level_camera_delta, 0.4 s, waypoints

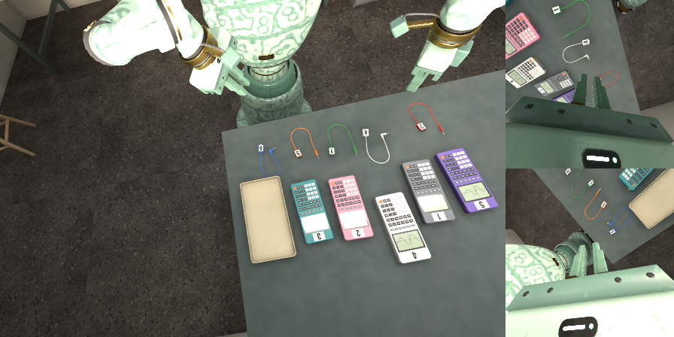R -85 419 368, 40 91 12, -34 27 -90, 12. L 302 474 377, 1 100 1, 50 -1 86, 12. Camera 1481, -13 92 37, 99 14 0

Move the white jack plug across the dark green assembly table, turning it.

R589503511489471483500 L501500500500586501500
